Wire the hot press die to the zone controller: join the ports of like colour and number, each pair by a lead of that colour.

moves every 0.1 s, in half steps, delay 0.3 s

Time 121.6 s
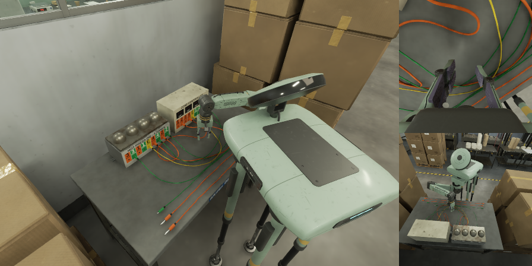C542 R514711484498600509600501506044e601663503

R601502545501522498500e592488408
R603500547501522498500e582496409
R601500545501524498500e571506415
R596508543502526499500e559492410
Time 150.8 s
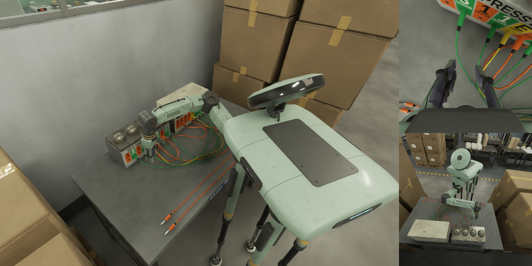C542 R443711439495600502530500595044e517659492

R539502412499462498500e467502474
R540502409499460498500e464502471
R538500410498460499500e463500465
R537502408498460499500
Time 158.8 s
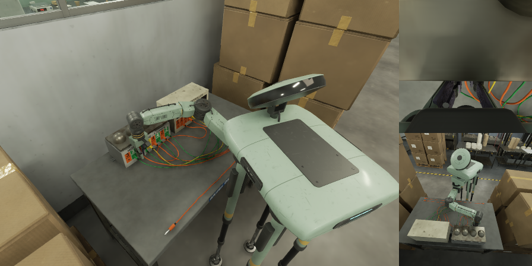C542 R425721453499600503563499577013e507668488

R502500499
R503500497
hold
R502498499501502502500
hold
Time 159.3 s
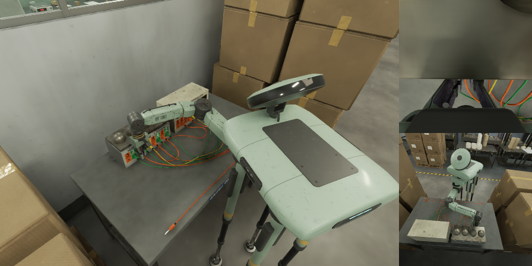C542 R425721453497600503564499577013e508668489

hold
R503498497500500500512
hold
hold
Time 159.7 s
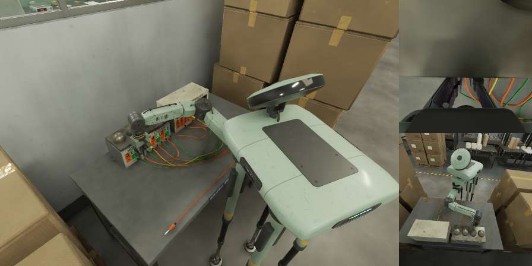C542 R425721453496600503564500577013e509668490

R500500500
R500498500
R502480499e501484496
R512460497500502500500e508474498
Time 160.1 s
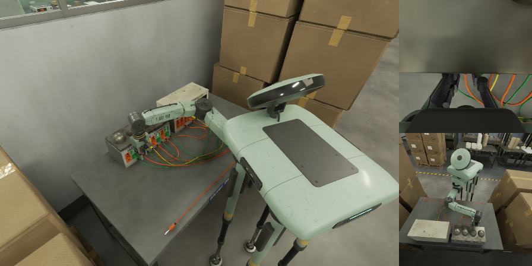C542 R425721452496600503564500577025e509668490

R542452500500508500500e531470514
R575460507500514500519e558472533
R595476524500520500500e580476545
R603490538500524500500e594482550
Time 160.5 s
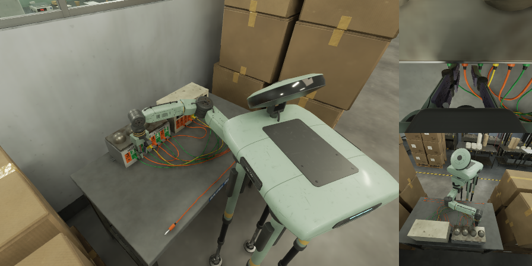C542 R427716452496600504565500576025e510665489

R605500546499524498500e600488548
R606502548499526498500e604492542
R603502547499526498500e606494535
R604500549499526498500e608496529
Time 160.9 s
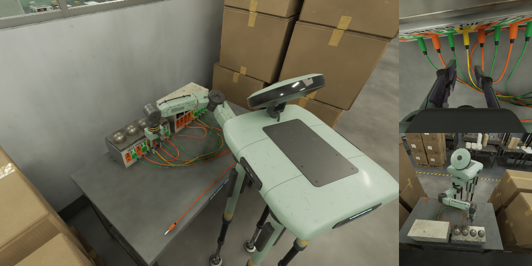C542 R447711458496600505575500566044e525660498

R604500549499526498500e611498522
R606502548501526498500e617500516
R606502548502526499500e619504507
R606500548500526500500e623506499
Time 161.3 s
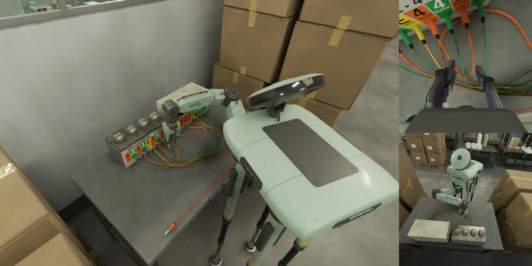C542 R469711468496600505586500551044e548658506

R608500549499526498500
R606502548499526498500
R606502548499526498500
R606502548501526498500e617516466
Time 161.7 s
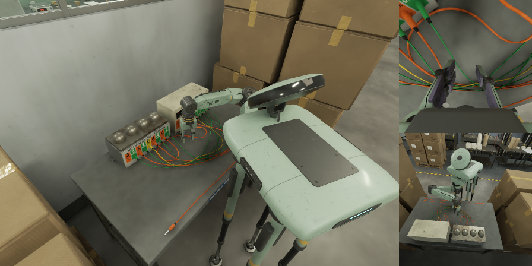C542 R491711478497600507594501534044e573659508

R606500550501526498500e619518457
R606500548499526498500e611524451
R604502549499526498500e603524445
R606502548502528499500e599518433
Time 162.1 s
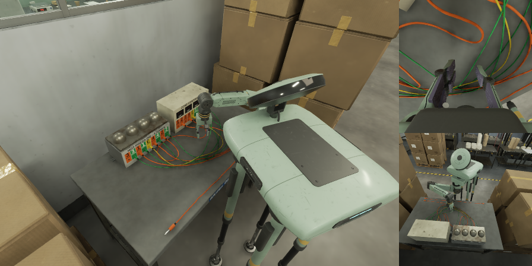C542 R513712489499600508599500515044e599663504

R603500547502526499500e593496419
R606500548501526498500e587494414
R603500547501524498500e569506423
R603502547501526498500e560498420
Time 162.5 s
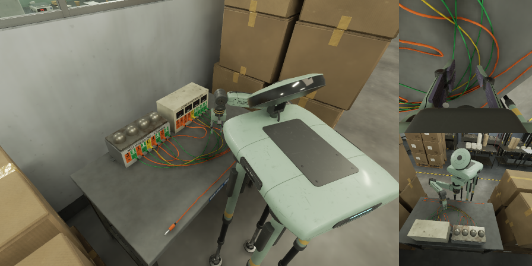C542 R535712499500600508600501496044e621668492

R606500550499526498500e554486415
R606500548500526500500e543494425
R604500549502526499500e536506437
R601502547501526498500e529514450
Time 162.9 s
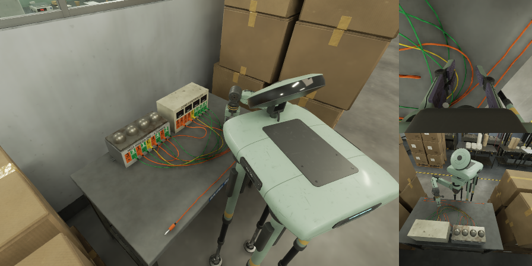C542 R557712509502600508597500478044e638668474

R603500547501526498500e522510456
R603500547501526498500
R604500549502526499500
R604502549502524499500
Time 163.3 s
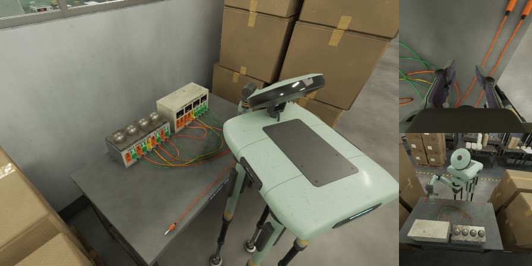C542 R580712519503600508591500460044e646669460

R604510549501524498500e508508483
R597520545501524498500e505504488
R568532534501516498500
R535536521501508498500
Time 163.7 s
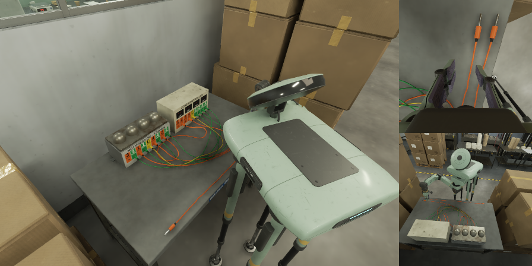C542 R602712530504600507583500444044e649672454

R512526511
R501510504502502499500
hold
hold
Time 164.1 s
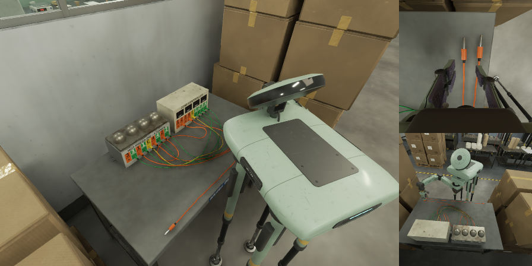C542 R614719536506600507576500435044e650674452

R499510502500500500482
R499524502
R499542504500498500500
R500554506
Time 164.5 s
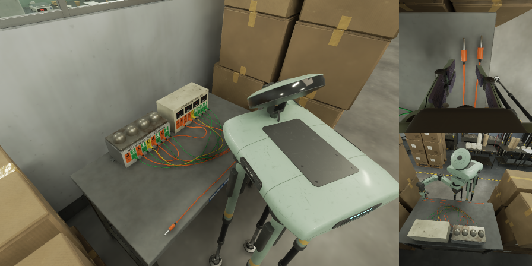C542 R614719536506600508576500435044e651675452

R499550504
R499534502502500499474e502512499
R501516502
hold
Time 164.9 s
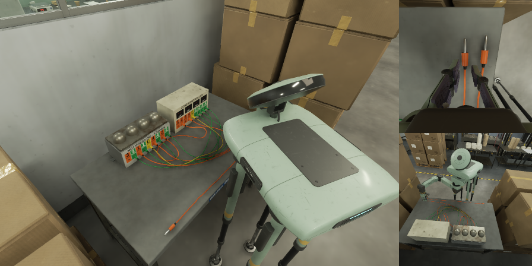C542 R614728537506600507576500435026e651680453

R500502500
R500502500
hold
hold
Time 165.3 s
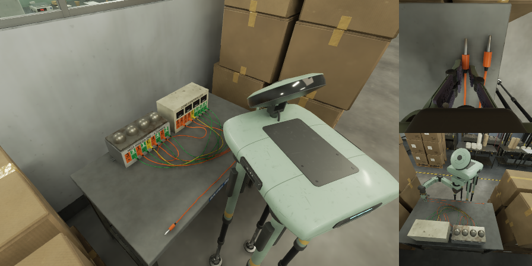C542 R614732537507599508576500436014e652681453

R499482498
R497460497498496501500
R486436494499484498500
R469426493500472500500e492464507
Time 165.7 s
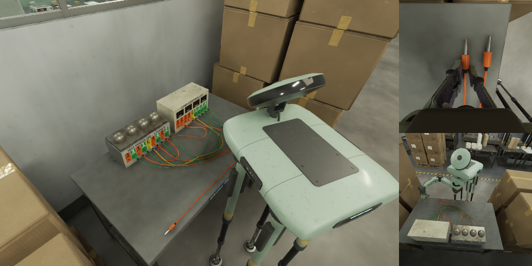C542 R614731537506599508576500435014e652681453

R439442485500466500500e489470514
R414466477500466500500e489482520
R396484472500466500500e486486529
R393492471498466501500e484490536
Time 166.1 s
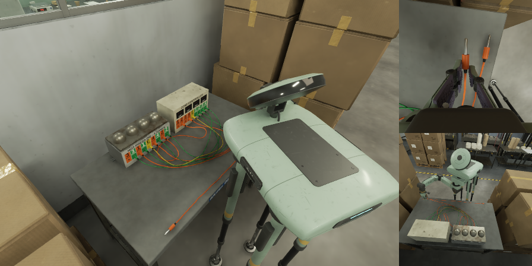C542 R610718536506599509585500447014e651676453

R391494470498464501500e479492544
R395496470498466501500e478494546
R393496471499466502500e472494552
R394498473501468502500e466492556
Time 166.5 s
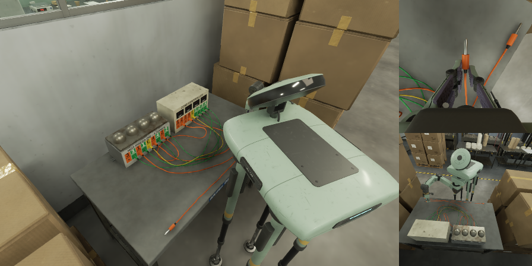C542 R588715530504599510595499470014e648673459

R392498471500466500500e460490562
R392498471500466500500e454488564
R393500471499466502500e450490563
R393502469499466502500e444492564
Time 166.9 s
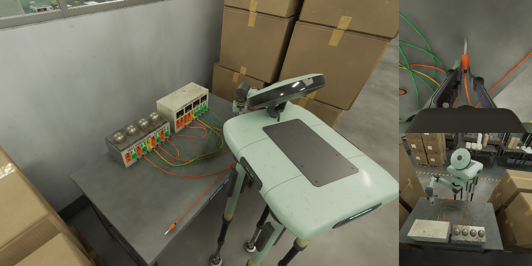C542 R565714523501599511600499494014e642671470

R393502471501466502500e436490565
R396502472500468500500e431492564
R393500471500466500500e422490562
R391500470500466500500e417490560
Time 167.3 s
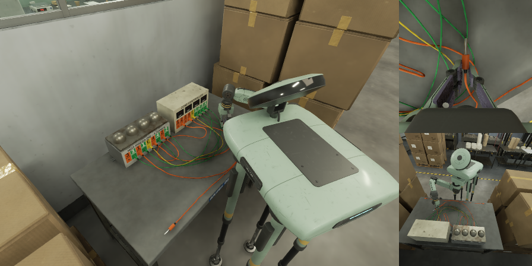C542 R542714517499599510598499519014e630668483

R393500471501466502500e414494555
R392502471499466502500e408494550
R392504473499466502500e403498545
R393506475501464502500e399500540
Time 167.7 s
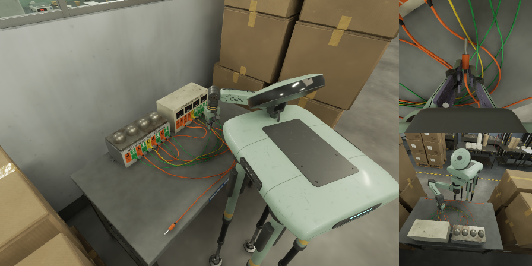C542 R520714510497599510590499543014e614665497

R400514486501466502500e408510533
R410524497501468502500e416516527
R434530511501474502500e443522519
R459526516501480502500e466520512
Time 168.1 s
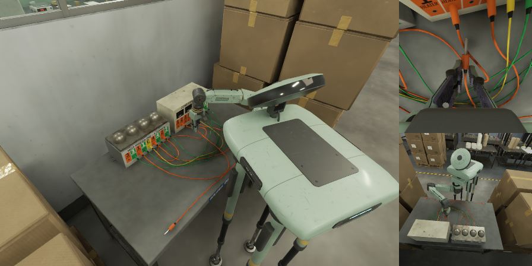C542 R497715505494600508576499564014e593665506

R483516513e487514506
Re498504501
hold
hold
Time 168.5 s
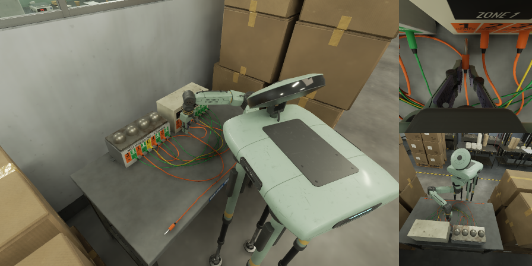C542 R485721506492600507564500577014e579668510

hold
hold
R495502504502498501500
R490502509503496503500
R484502515
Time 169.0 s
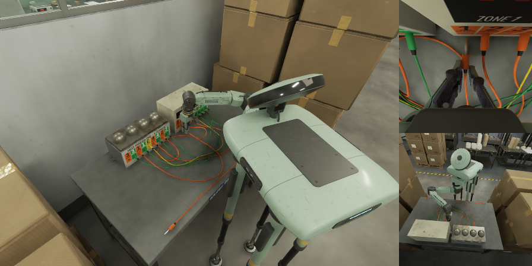C542 R485721507492599507564500577014e579669511

R479500521
R475500520503500503500
R475500522506500507500
R475500522509500508500
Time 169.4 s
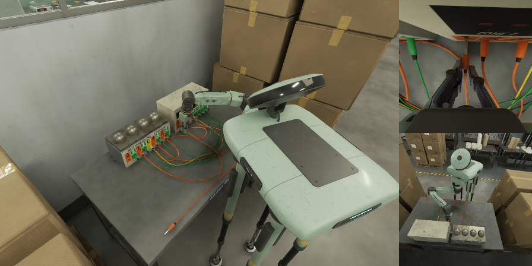C542 R482721509491599508563500578014e578669511

R477500521
R480502518
R484502515
hold
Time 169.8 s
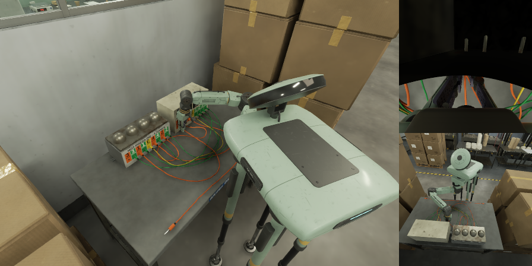C542 R478721512488599510562499578014e575670511

R487502514504502505500
hold
hold
R495502506e508492498
R504502499
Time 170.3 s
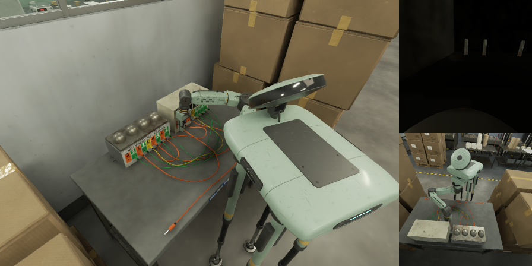C542 R477721513489599510562499578013e574670512

hold
R503500497
hold
hold
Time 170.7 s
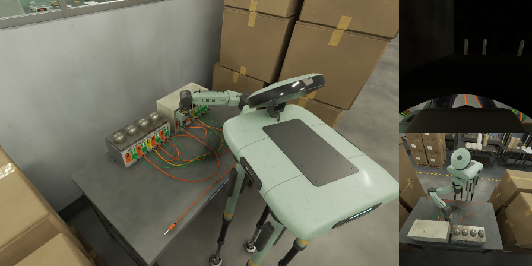C542 R477721513487598511563499578013e575669511

R500500500
hold
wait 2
R502500499500500500511
hold
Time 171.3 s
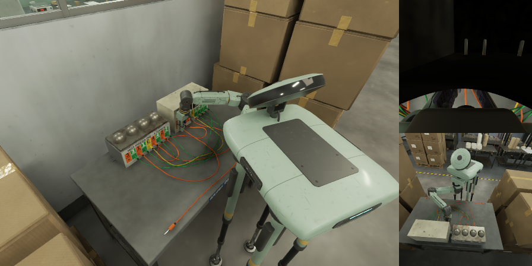C542 R477721513486598512563499578013e575670511

hold
hold
hold
hold
R502492499
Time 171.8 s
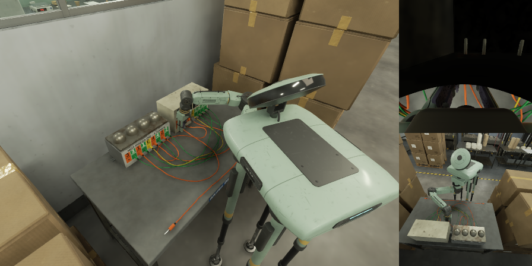C542 R478721513486598512563499578025e576670511

R507474494500498500500
R513460480500490500500
R519456453499478498500
R520464425497468497520e511486495
R511480403497466497500e499486496
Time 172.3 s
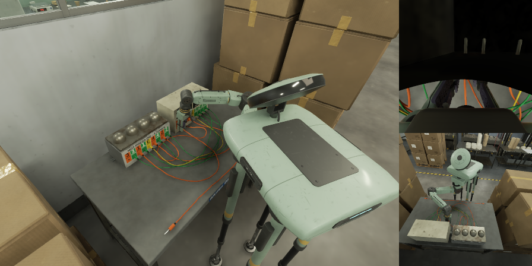C542 R478719512486598512562499578025e576669511

R501494389497468497500e483488499
R497500382499470496500e469490501
R495500383499470498500e461490501
R497502384498470499500e456490500
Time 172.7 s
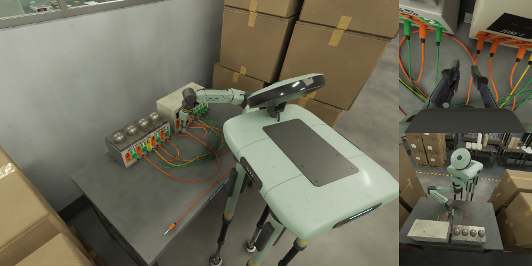C542 R482712498486599508546499589028e578666510

R497502382497470497500
R496502387497472497500
R495502385497472497500
R497500382499470498500e423482487
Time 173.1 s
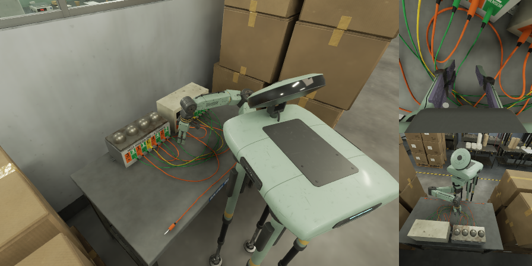C542 R481712473486599505525499597045e570663510

R496500387499470498500e412490484
R496500387497470497500e397514484
R495502385497470497500e390510474
R496502387499472498500
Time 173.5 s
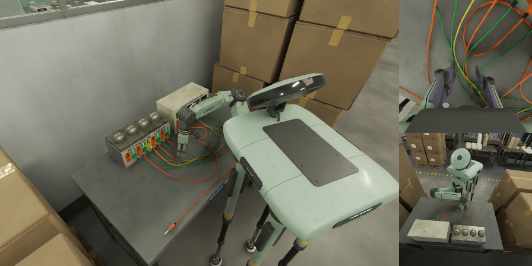C542 R481712449487599502504499600045e555660508

R497500384499470498500
R497500384499470498500e388508445
R496502387499472498500e388516437
R496502387499472498500
